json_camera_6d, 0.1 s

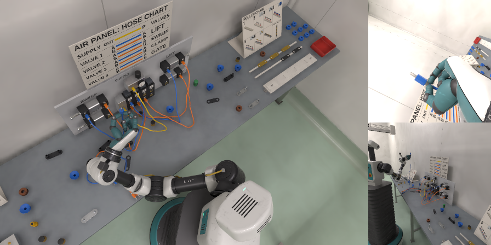R -215 -41 873, -23 -97 4, 96 -22 16, 0, tips 17 37 106, 19 54 108, 7 45 62, -10 43 56, -22 42 51. Base. Camera 2301, 11 -42 -90
{"arm": {"position": [-0.215, -0.041, 0.873], "rotation": [0.150, -0.075, -0.986, 0.962, -0.219, 0.163], "gripper": 0.000, "thumb": [0.017, 0.037, 0.106], "index": [0.019, 0.054, 0.108], "middle": [0.007, 0.045, 0.062], "ring": [-0.010, 0.043, 0.056], "little": [-0.022, 0.042, 0.051]}, "base": [0.000, 0.000, 0.000]}

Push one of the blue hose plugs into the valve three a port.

{"arm": {"position": [-0.235, -0.040, 0.847], "rotation": [0.126, -0.009, -0.992, 0.973, -0.194, 0.125], "gripper": 0.000, "thumb": [0.019, 0.051, 0.098], "index": [0.022, 0.041, 0.100], "middle": [0.007, 0.045, 0.062], "ring": [-0.011, 0.043, 0.056], "little": [-0.022, 0.042, 0.051]}, "base": [0.000, 0.000, 0.000]}
